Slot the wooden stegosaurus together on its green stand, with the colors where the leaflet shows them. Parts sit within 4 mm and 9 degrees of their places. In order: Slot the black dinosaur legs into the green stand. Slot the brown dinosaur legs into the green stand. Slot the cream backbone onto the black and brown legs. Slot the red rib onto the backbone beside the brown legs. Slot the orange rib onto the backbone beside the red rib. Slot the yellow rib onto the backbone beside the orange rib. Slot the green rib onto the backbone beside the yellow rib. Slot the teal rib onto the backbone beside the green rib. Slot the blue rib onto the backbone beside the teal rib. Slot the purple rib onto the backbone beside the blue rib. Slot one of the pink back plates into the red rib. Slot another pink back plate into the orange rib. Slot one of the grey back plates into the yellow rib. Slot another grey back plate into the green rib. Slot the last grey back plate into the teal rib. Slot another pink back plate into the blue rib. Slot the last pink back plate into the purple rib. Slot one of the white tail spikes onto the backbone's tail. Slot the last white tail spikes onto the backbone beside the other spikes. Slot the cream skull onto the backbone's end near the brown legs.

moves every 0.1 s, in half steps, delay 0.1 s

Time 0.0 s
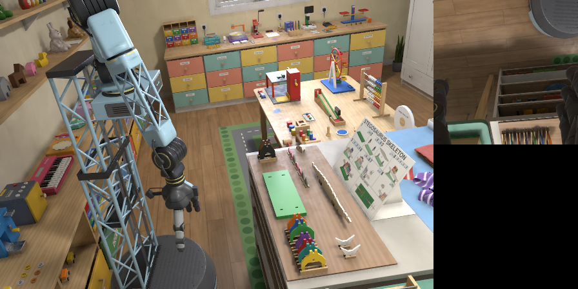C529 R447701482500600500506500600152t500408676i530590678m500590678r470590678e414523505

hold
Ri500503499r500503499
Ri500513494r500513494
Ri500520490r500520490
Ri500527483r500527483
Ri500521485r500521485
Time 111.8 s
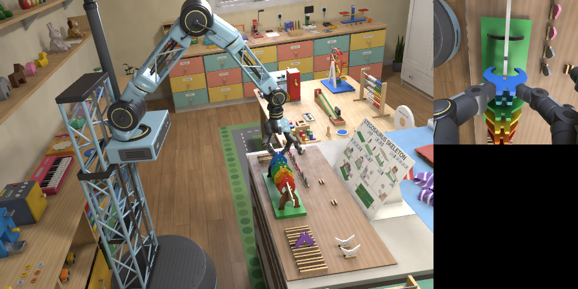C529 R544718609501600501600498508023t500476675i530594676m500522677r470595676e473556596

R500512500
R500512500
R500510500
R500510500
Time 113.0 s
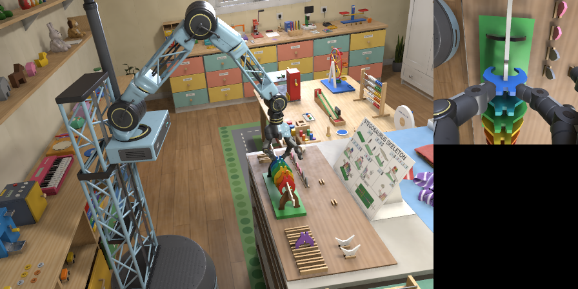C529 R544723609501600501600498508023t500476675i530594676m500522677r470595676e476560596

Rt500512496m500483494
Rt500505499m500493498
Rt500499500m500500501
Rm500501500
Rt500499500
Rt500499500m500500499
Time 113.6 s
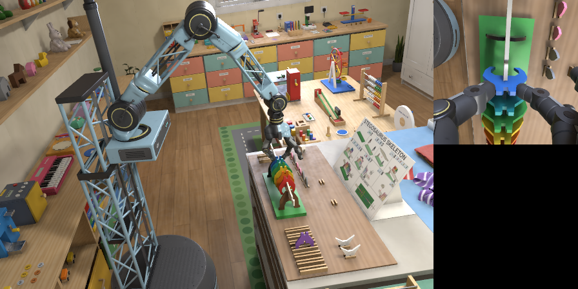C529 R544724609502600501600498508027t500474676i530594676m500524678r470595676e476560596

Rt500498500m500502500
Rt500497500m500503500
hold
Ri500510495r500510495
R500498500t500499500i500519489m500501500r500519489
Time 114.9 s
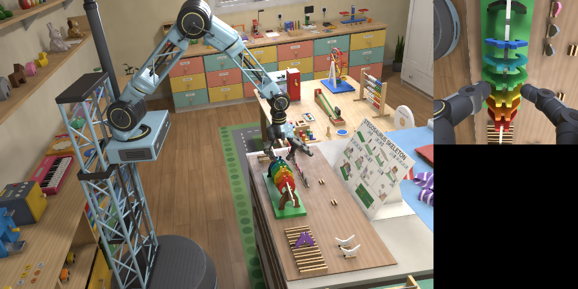C529 R545717590501600501600499508040t500467676i530623659m500531678r470624658e472558582

R509514386
R509516388i500505496
R509516388
R509516388498500500500i500501499
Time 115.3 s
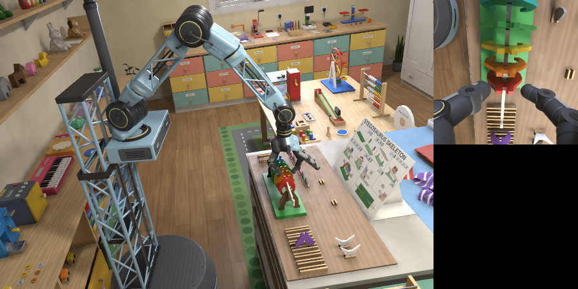C529 R546720567501600501600499508041t500467676i530624658m500532678r470624657e472562569

R507514389
R509514388
R509514386500500500500
R509516386
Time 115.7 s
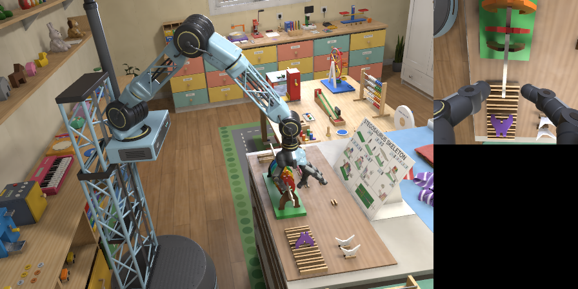C529 R548723544501600500600499508042t500467676i530625657m500532678r470624657e472568557

R507516389
R507514389
R507514389e493544440
R510514390e494546442
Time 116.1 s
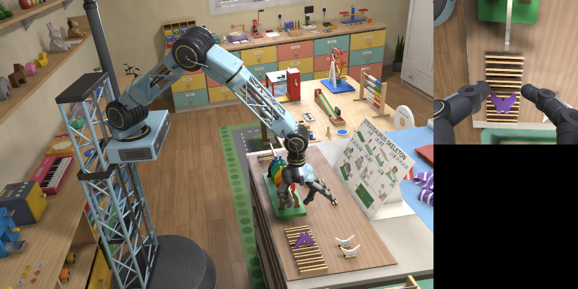C529 R550726522500600501600500508042t500467676i530625657m500532678r470624657e470576544

R508522407e498546451
R506530433498500500500e503542464
R501534463e507534478
R502528485e508522492
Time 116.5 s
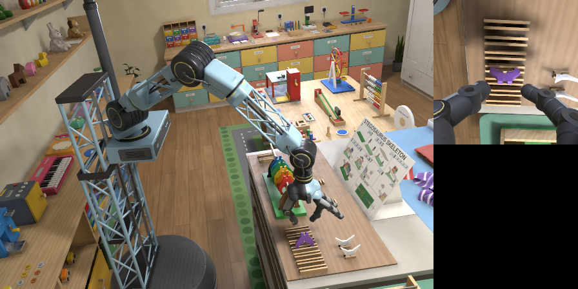C529 R551731505500600501600500508042t500467676i530625657m500532678r470624657e471585536

R501518498e506510499
Re502502501
hold
R499500502
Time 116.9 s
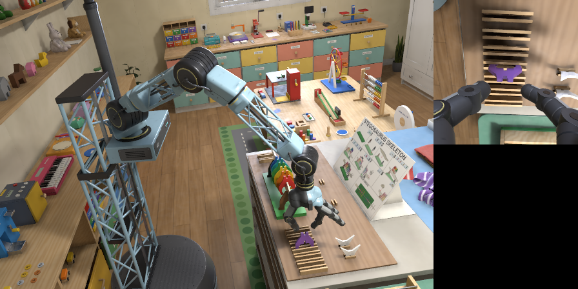C529 R551735504500600500600500508042t500467676i530625657m500532678r470624657e471587536

hold
hold
R500514500
R500530502
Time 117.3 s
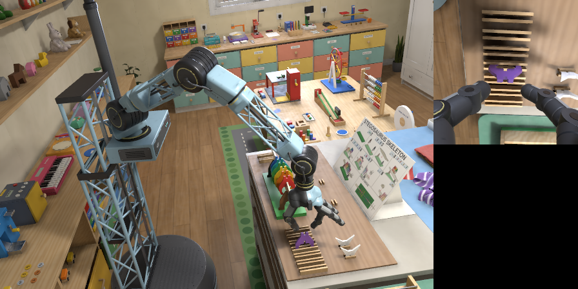C529 R551735504500600500600500508042t500467676i530625657m500532678r470624657e472587536

R499540502500498500500
R499538502
R500528500
R500520500
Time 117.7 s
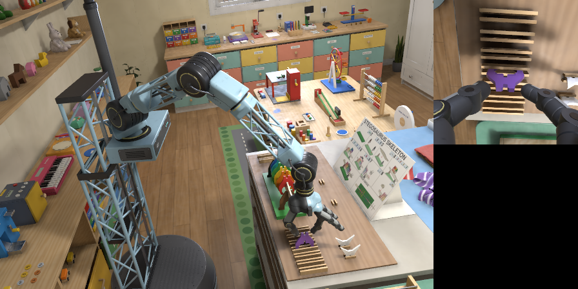C529 R551743504500600500600500509042t500467676i530625657m500532678r470624657e474592535

R500510500
hold
hold
Rt500503500m500497500
Rt500505500m500496500
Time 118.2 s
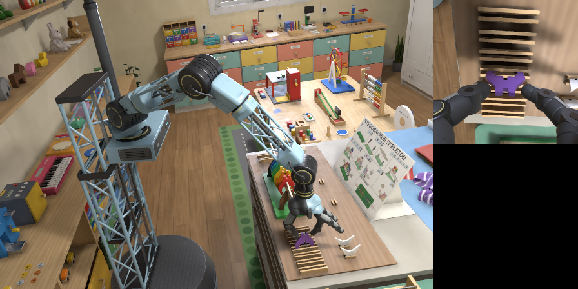C529 R551744504500600500600500509041t500467676i530625657m500532678r470624657e474593535

Rm500496500
Rt500505500m500496500
R500500500t500505500m500496500
Rt500505500m500496500
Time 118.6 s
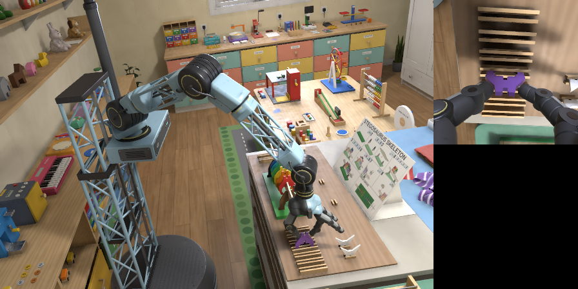C529 R551744504500600500600500509031t500472676i530625657m500527678r470624657e474593535

Rt500505500m500496500
Rt500500501m500500501
Rt500504498i500498502m500492497r500498502
Rt500510496i500494505m500484494r500494505
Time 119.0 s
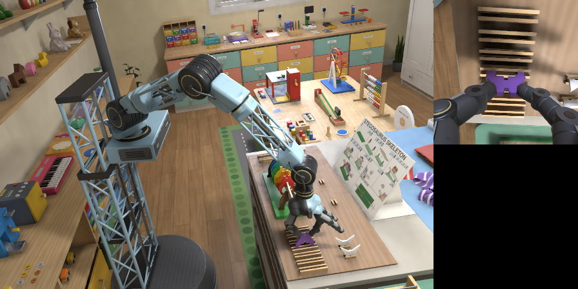C529 R551744504500600500600500509026t500475676i530624657m500524678r470624657e474593535

Rt500514494i500493506m500478491r500493506
Rt500513495i500492506m500480492r500492506
R500488500t500513496i500492506m500479493r500492506
R500470500i500492506r500492506
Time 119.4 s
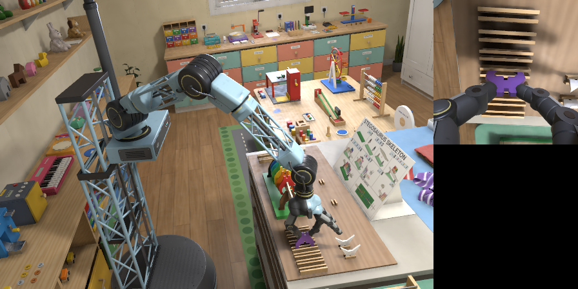C529 R551744504500600500600500509023t500476675i530615665m500523677r470615665e474592535

R500444502i500492505r500492505
R497424505t500513495i500492505r500492505
R499408513i500492505r500492505
R498398523i500492505r500492505
